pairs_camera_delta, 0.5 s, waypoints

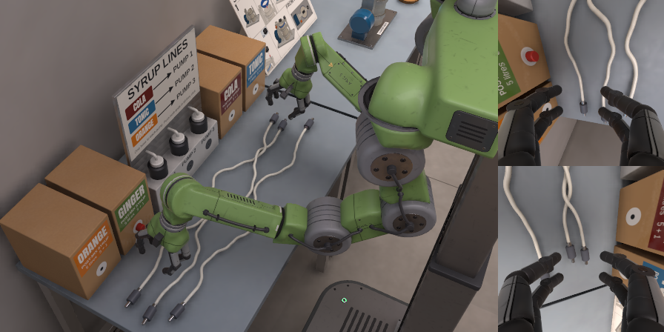R 107 -184 1661, -26 50 82, -81 -58 9, 58, tips 18 -37 147, 18 37 147, -18 37 147, -18 -37 147. L -212 211 1299, -31 60 73, 77 61 -17, 57, tips 18 37 147, 18 -37 147, -18 -37 147, -18 37 147. Base. Camera 1198, 0 -68 -74

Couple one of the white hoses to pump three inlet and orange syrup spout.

R: position x=-26 y=+15 z=+28 rotation rx=+2.6 ry=-4.7 rz=-6.2 grip=+1 thumb thumb_x=+0 thumb_y=+0 thumb_z=+0 index index_x=+0 index_y=+0 index_z=+0 middle middle_x=+0 middle_y=+0 middle_z=+0 ring ring_x=+0 ring_y=+0 ring_z=+0 | L: position x=-38 y=+49 z=-5 rotation rx=-1.5 ry=-3.4 rz=-1.1 grip=+1 thumb thumb_x=+0 thumb_y=+0 thumb_z=+0 index index_x=+0 index_y=+0 index_z=+0 middle middle_x=+0 middle_y=+0 middle_z=+0 ring ring_x=+0 ring_y=+0 ring_z=+0 | base forward=+0 left=+0 turn_left=+0.0
